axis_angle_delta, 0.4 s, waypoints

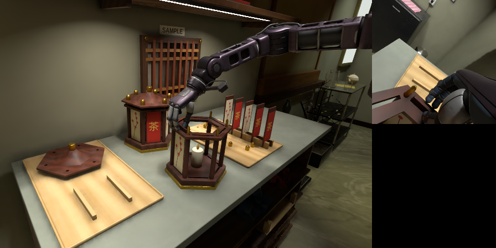R 560 80 191, 2 5 -100, 46 89 6, 13, tips 13 27 104, 20 53 106, 5 52 106, -9 35 48, -18 34 45. Base. Camera 264 618 446, 42 -82 -37, -88 -48 6

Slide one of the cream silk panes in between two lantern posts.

position: 0.0 0.0 1.3; gripper: 2.0; thumb: -0.1 -0.6 0.0; index: 0.0 0.2 -0.1; middle: 0.0 0.3 -0.1; ring: 0.0 -0.1 0.4; little: 0.0 -0.1 0.3
base: 0.0 0.0 0.0
